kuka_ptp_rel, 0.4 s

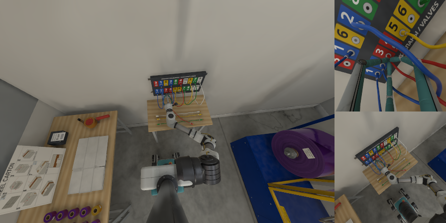R joints 28 26 -62 95 -43 -53 -94, 712 -60 169, 98 5 -19, -19 -2 -98, 2, tips 0 -10 200, 8 0 196, -5 0 194. Torso joints 432. Base. Camera 39 -12 1137, 45 -4 -89, -9 -100 0

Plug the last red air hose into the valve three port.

PTP_REL {A1 0.14, A2 -0.15, A3 0.01, A4 -0.35, A5 0.06, A6 0.16, A7 0.03}
GRIP(7.6)
SET_thumb({thumb_x 0.0, thumb_y 4.5, thumb_z -0.3})
